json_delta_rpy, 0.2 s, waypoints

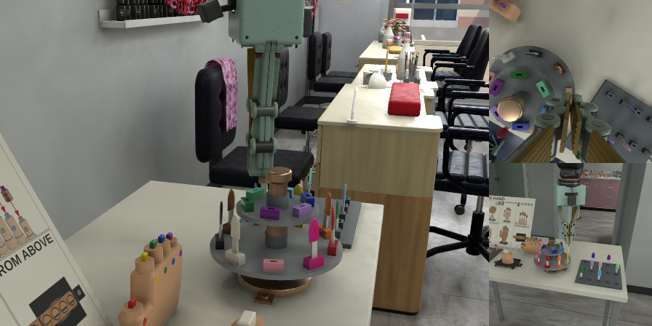R 702 -166 997, 0 -1 -100, 41 -91 1, 2. Camera 515 586 1215, 26 -93 -28, -96 -27 2

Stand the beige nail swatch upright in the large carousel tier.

{"arm": {"position": {"x": 1.8, "y": 3.8, "z": -3.1}, "rotation": {"roll": 0.7, "pitch": 0.2, "yaw": 5.0}, "grip": 0.00}}
